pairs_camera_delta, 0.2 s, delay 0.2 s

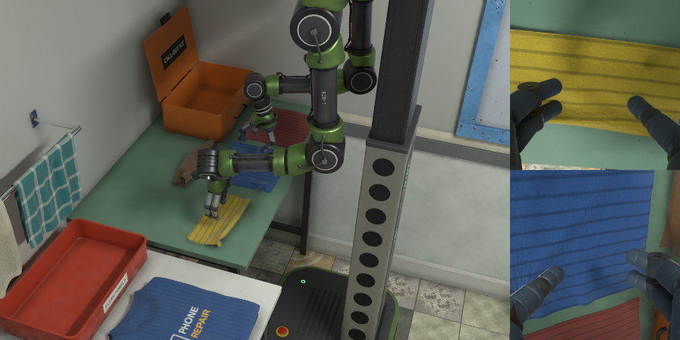R -4 -90 2291, -30 69 66, -89 -45 7, 60, tips 0 -39 146, 12 38 147, -12 38 146. L -117 119 2072, -4 79 61, 34 -56 75, 63, tips 0 41 146, 12 -39 147, -12 -39 147. Base. Camera 1401, 1 -80 -60

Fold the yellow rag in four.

R: grip=+1 thumb thumb_x=+0 thumb_y=+0 thumb_z=+0 index index_x=+0 index_y=+0 index_z=+0 middle middle_x=+0 middle_y=+0 middle_z=+0 | L: position x=-1 y=+19 z=+15 rotation rx=-1.2 ry=+1.1 rz=-0.7 grip=+3 thumb thumb_x=+0 thumb_y=+1 thumb_z=+0 index index_x=+0 index_y=-1 index_z=+0 middle middle_x=+0 middle_y=-1 middle_z=+0 | base forward=+0 left=+0 turn_left=+0.0
